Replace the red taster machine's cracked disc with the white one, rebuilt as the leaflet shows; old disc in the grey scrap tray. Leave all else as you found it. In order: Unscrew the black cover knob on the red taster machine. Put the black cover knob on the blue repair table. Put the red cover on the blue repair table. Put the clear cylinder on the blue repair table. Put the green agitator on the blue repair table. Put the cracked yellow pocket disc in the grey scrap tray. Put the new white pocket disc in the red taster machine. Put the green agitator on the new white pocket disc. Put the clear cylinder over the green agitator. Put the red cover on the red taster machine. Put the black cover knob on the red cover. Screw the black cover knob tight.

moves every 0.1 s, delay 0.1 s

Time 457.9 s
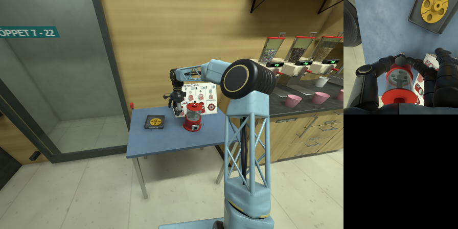C535 R507628443500600501471499596027t500474675i530595676m500524677r470595676e555535340 E494535

R522450507499488500500
R529453509499488500500
R534457510500489500500
R540468513500489499500
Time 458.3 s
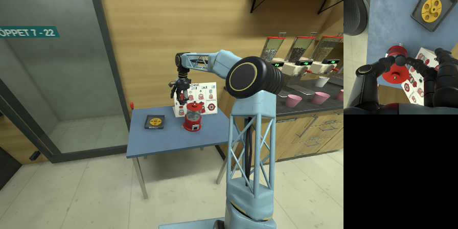C535 R516607446499600500455499589027t500474675i530595676m500524677r470594676e557534338 E494535

R546479514500488499500
R547496515499488500500e520511509
R544511513499490500500e522512509
R529519509500493499500
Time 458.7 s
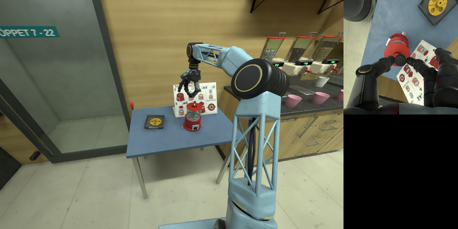C535 R534598451499600500441499580027t500474675i530595676m500524677r470595676e564536340 E494535

R513517504500495499500
R502510500
hold
R500501500
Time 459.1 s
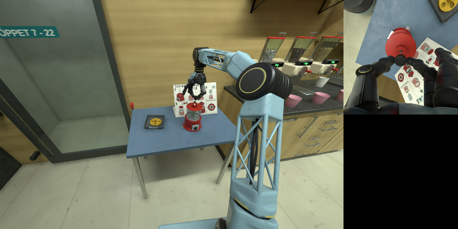C535 R542604454500600500434500575027t500474675i530595676m500524677r470594676e568539342 E494535

hold
hold
hold
hold
R499505500
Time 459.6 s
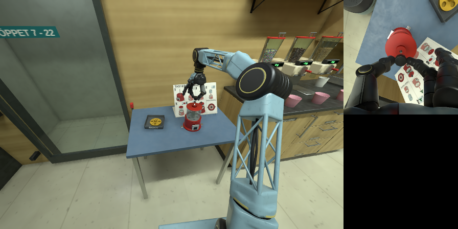C535 R542605454500600500435500576027t500474675i530595676m500524677r470594676e568539342 E494535

R499511499e497497498
R499516499e494496497
R499517499e495497498
R500514500
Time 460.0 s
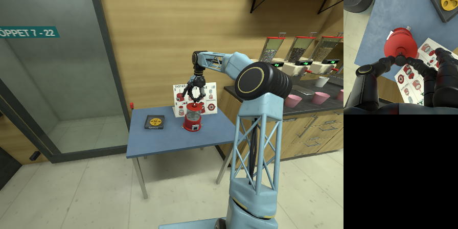C535 R541609453500600500435500576027t500474675i530595676m500524677r470594676e567538341 E494535

R500510500
R499507500
R500506500
R500504500
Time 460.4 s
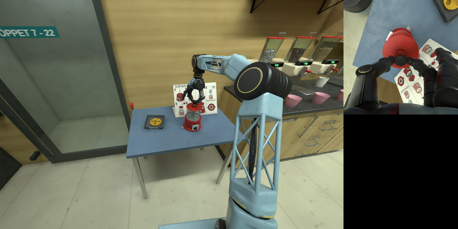C535 R541614453500600500435500576027t500474675i530595676m500524677r470594676e566538341 E494535

hold
hold
R500503500500519500500
R500503500500537500500
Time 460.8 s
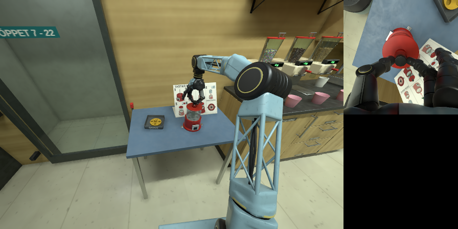C535 R541614453500600500436500577027t500474675i530595676m500524677r470594676e566538341 E494535

R500503500500547500500
R501503501500548500500
R500503500500548500500
R500503500500547500500e490498499
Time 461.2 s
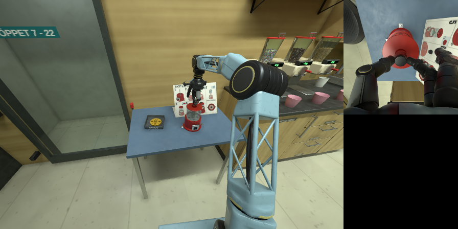C535 R541614454500600500496500600027t500474675i530595676m500524677r470594676e561536340 E494535

R501503500500547500500
R501503500500548500500
R501503500500548500500
R501503500500548500500
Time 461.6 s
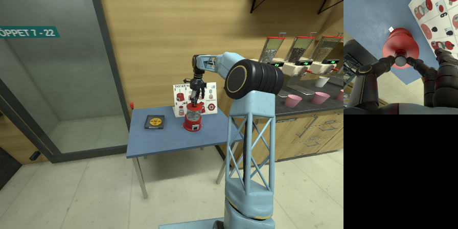C535 R541614454500600500559500581027t500474675i530595676m500524677r470594676e557535340 E494535

R501503500499548499500
R500503500499548500500
R500503500500547500500e491499500
R500503500500547500500
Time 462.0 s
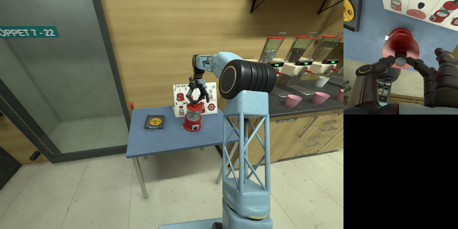C535 R541614454500600500596500527027t500474675i530595676m500524677r470594676e551535340 E494535

R500503500500548499500
R500503500500548499500
R500503500500547500500
R500503500500547500500
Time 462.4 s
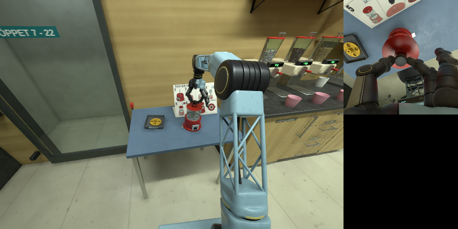C535 R542614454501600500592500461027t500474675i530595676m500524677r470594676e547534339 E494535

R500503500500548500500
R500503500500548500500e492501501
R500503500499547500500
R499503500499544500500
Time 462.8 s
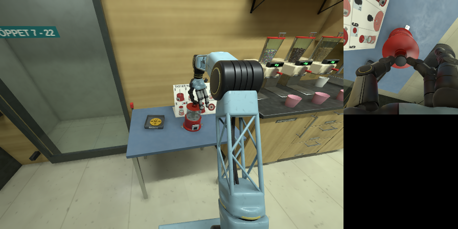C535 R542613454500600500548500412027t500474675i530595676m500524677r470594676e542534339 E494535

R499503500500529500500
R499503500500512500500
hold
hold
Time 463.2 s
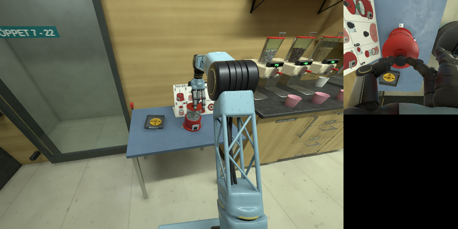C535 R541613454500600500515500401027t500474675i530595676m500524677r470594676e540534339 E494535

Rt500511497m500483495
Rt500504499m500494499
Rt500499500m500500501
R499503500500496500500m500501500
R499503500500481500500t500499500
R500502500500465500500t500499500m500500499
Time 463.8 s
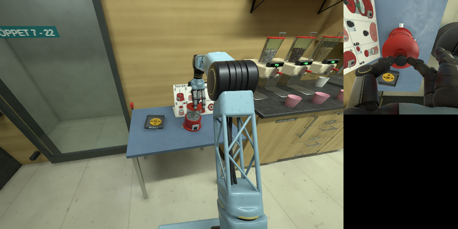C535 R541614454500600499520500402031t500472675i530595676m500526678r470594676e540534339 E494535

R501501500500455500500t500497500m500502499
R501500500500453500500t500494500i500510495m500505500r500510495
R500499500500453500500t500493500i500517491m500506500r500519490
R500499500500453500500t500496500i500523486m500504500r500523486e514500501
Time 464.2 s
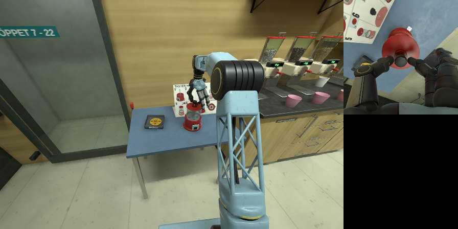C535 R541614454501600499574499432037t500469675i530599675m500529677r470599675e543534339 E494535

R500500500500453501500i500519487m500502500
R501500500500453501500i500513490r500510492
R500500500500453500500r500508493
R499499500500453500500i500504496r500506495
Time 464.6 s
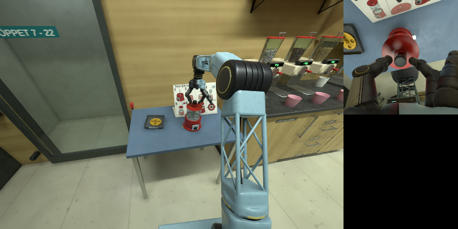C535 R541614454500600500600500494043t500466675i530621660m500532678r470619662e548534339 E494535

R500500500500454500500i500503497r500504496
R501500500500454501500i500503497r500502498
R500500500500453501500i500505496r500501499
R500499500500453500500e515503502
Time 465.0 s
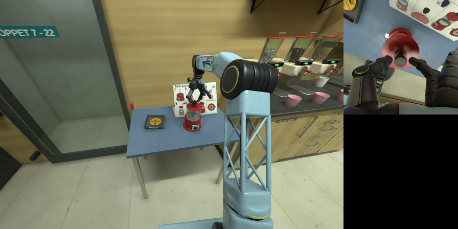C535 R542614454500600500582500557043t500466675i530621660m500532678r470624657e553535340 E494535

R500499500500453500500i500503497
R501499500500454500500
R500500500500454500500
R499500500500453500500
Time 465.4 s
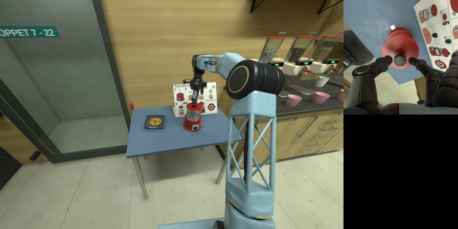C535 R541614454500600500529500596043t500466675i530625657m500532678r470625657e558536340 E494535

R500500500500453500500
R500500500499453500500
R500500500499453500500e515505504
R500500500500455500500
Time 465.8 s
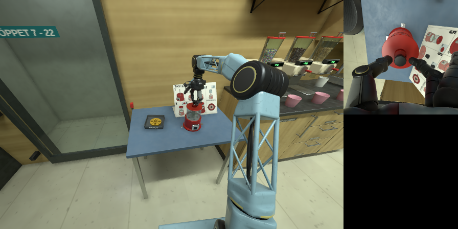C535 R541614454500600500462500592043t500466675i530625657m500532678r470625657e562537341 E494535

R501499500500459501500
R499500499500462501500
R500500500500463500500e501501500
R501500500500463500500
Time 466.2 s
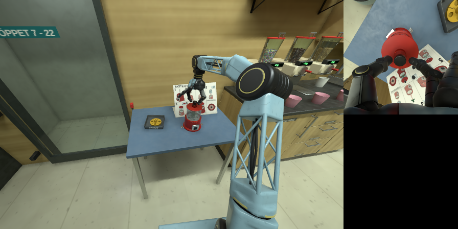C536 R541614454500600500417500556043t500466675i530625657m500532678r470625657e568539341 E494535

R498499500500463500500e499501501
R501500500500463500500e499500500
R500499499500462500500
R500499500500462500500e498499500
